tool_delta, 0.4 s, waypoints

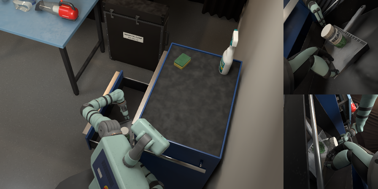R -76 1799 815, 28 92 28, -31 -19 93, 13, tips 13 26 105, 17 52 105, 3 52 105. L -107 1814 1048, 4 99 13, -50 -9 86, 30, tips 13 -18 105, 18 -61 106, 3 -61 105. Camera 2280, 1 82 57, 100 -1 0

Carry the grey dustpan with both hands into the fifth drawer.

R499520452489503495522t500487500i500514500m500513500 L502512438502482499518t500510500i500492500m500491500
